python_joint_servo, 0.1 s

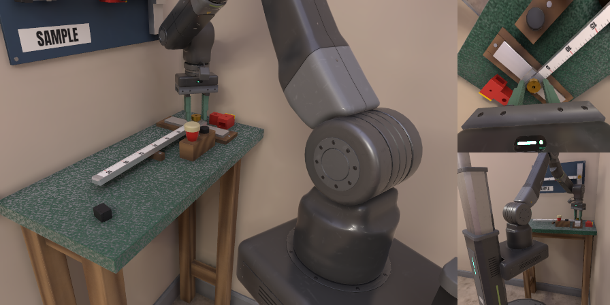R joints -2 48 76 0 56 -167, 620 -42 898, 0 0 -100, 20 98 0, 37. Torso joints 457. Base. Camera -177 396 1241, 73 -51 -45, -55 -83 5
arm.servo_j([-0.040, 0.831, 1.330, 0.005, 0.977, -2.906])
arm.gripper.move(0.037)
torso.move(0.457)
base.move(0.000, 0.000, 0.000)

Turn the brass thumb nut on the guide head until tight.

arm.servo_j([-0.040, 0.831, 1.330, 0.005, 0.978, -2.915])
arm.gripper.move(0.016)
